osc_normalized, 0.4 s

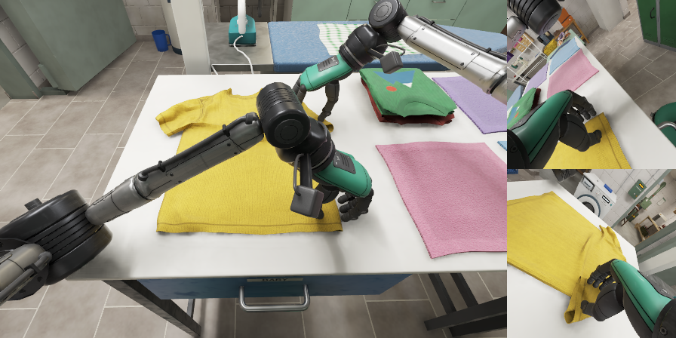R 597 -134 934, -1 0 -100, 5 100 0, 34, tips 15 22 124, 21 71 125, 4 72 125, -13 72 122, -28 74 110. L 350 -137 919, 0 0 -100, 0 100 0, 29, tips 15 -25 124, 21 -69 125, 4 -70 125, -13 -69 121, -28 -72 109. Base. Head 0 42. Camera 141 0 1283, 65 0 -76, 0 -100 0

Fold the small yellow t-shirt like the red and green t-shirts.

[0.002, 0.009, -0.088, -0.001, 0.002, 0.017, 0.30, 0.000, 0.000, 0.000, 0.000, 0.000, 0.000, 0.000, 0.000, 0.000, 0.000, 0.000, 0.000, 0.000, 0.000, 0.000, -0.003, -0.003, -0.031, 0.000, 0.000, 0.000, 0.39, 0.000, 0.000, 0.000, 0.000, 0.000, 0.000, 0.000, 0.000, 0.000, 0.000, 0.000, 0.000, 0.000, 0.000, 0.000, 0.000, 0.000, 0.000, 0.000, 0.000]
